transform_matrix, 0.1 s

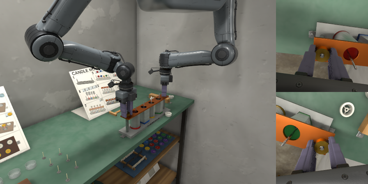R 265 -167 117, 0 0 -100, 78 -63 0, 28. L 149 152 117, 0 0 -100, 29 -96 0, 28. Base. Camera -549 508 521, 80 -48 -35, -51 -86 0
right matrix: 0.629 0.777 -0.001 0.265 0.777 -0.629 -0.001 -0.167 -0.001 0.000 -1.000 0.117; gripper: 0.028
left matrix: 0.956 0.292 -0.003 0.149 0.292 -0.956 -0.004 0.152 -0.004 0.003 -1.000 0.117; gripper: 0.028
base: 0.000 0.000 0.000

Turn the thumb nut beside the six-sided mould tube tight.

right matrix: 0.637 0.771 -0.002 0.264 0.771 -0.637 -0.002 -0.167 -0.003 0.000 -1.000 0.117; gripper: 0.043
left matrix: 0.956 0.292 0.001 0.150 0.292 -0.956 0.004 0.153 0.002 -0.004 -1.000 0.117; gripper: 0.043
